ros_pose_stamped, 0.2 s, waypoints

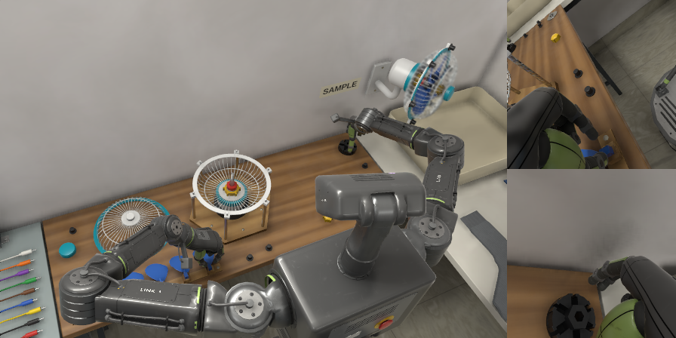R 617 -462 51, 0 0 -100, 84 -54 0, 85, tips 15 -3 125, 23 97 125, 6 97 125, -10 40 66, -21 39 60. L 338 189 54, -6 0 -100, 0 100 0, 7, tips 15 -31 124, 16 -62 125, 7 -43 74, -10 -40 66, -22 -39 60. Base. Camera -281 403 1222, 58 -31 -76, -41 -91 6
right_pose: {position: {x: 0.6171, y: -0.4620, z: 0.0508}, orientation: {x: -0.878, y: -0.479, z: 0.000, w: 0.001}}
right_gripper: {position: 0.0848}
right_thumb: {thumb_x: 0.0150, thumb_y: -0.0030, thumb_z: 0.1247}
right_index: {index_x: 0.0231, index_y: 0.0966, index_z: 0.1255}
right_middle: {middle_x: 0.0064, middle_y: 0.0970, middle_z: 0.1254}
right_ring: {ring_x: -0.0100, ring_y: 0.0402, ring_z: 0.0660}
right_little: {little_x: -0.0214, little_y: 0.0393, little_z: 0.0597}
left_pose: {position: {x: 0.3380, y: 0.1888, z: 0.0540}, orientation: {x: 0.000, y: -1.000, z: 0.002, w: 0.029}}
left_gripper: {position: 0.0070}
left_thumb: {thumb_x: 0.0153, thumb_y: -0.0310, thumb_z: 0.1242}
left_index: {index_x: 0.0156, index_y: -0.0624, index_z: 0.1250}
left_middle: {middle_x: 0.0066, middle_y: -0.0435, middle_z: 0.0740}
left_ring: {ring_x: -0.0100, ring_y: -0.0399, ring_z: 0.0658}
left_little: {little_x: -0.0216, little_y: -0.0389, little_z: 0.0599}
base: {forward: 0.0000, left: 0.0000, turn_left: 0.000}

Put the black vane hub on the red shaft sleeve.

right_pose: {position: {x: 0.6172, y: -0.4604, z: 0.0504}, orientation: {x: -0.877, y: -0.480, z: -0.001, w: -0.001}}
right_gripper: {position: 0.0857}
right_thumb: {thumb_x: 0.0152, thumb_y: -0.0038, thumb_z: 0.1244}
right_index: {index_x: 0.0231, index_y: 0.0967, index_z: 0.1255}
right_middle: {middle_x: 0.0064, middle_y: 0.0971, middle_z: 0.1254}
right_ring: {ring_x: -0.0100, ring_y: 0.0402, ring_z: 0.0656}
right_little: {little_x: -0.0209, little_y: 0.0392, little_z: 0.0591}
left_pose: {position: {x: 0.3380, y: 0.1900, z: 0.0541}, orientation: {x: 0.000, y: -1.000, z: 0.002, w: 0.029}}
left_gripper: {position: 0.0069}
left_thumb: {thumb_x: 0.0153, thumb_y: -0.0309, thumb_z: 0.1242}
left_index: {index_x: 0.0155, index_y: -0.0627, index_z: 0.1250}
left_middle: {middle_x: 0.0065, middle_y: -0.0435, middle_z: 0.0739}
left_ring: {ring_x: -0.0101, ring_y: -0.0400, ring_z: 0.0656}
left_little: {little_x: -0.0212, little_y: -0.0392, little_z: 0.0596}
base: {forward: 0.0002, left: -0.0007, turn_left: 0.000}
